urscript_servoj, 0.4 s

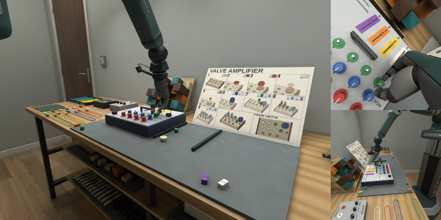R joints 22 68 76 28 0, 590 -194 88, -45 18 -87, 81 -32 -49, 11, tips 15 28 125, 15 66 126, 7 44 74. Torso joints 818. Base. Camera -104 -406 266, 94 23 -23, 24 -97 -1
servoj([0.3779, 1.1929, 1.3287, 0.4822, 0.0023])
rq_move(225)
set_thumb([0.015, 0.028, 0.125])
set_index([0.015, 0.066, 0.126])
set_middle([0.007, 0.044, 0.074])
set_torso([0.818])
set_base([0.000, 0.000, 0.0000])

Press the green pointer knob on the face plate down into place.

servoj([0.3675, 1.1915, 1.3315, 0.4813, 0.0033])
rq_move(224)
set_middle([0.007, 0.043, 0.074])
set_base([0.000, 0.000, 0.0003])
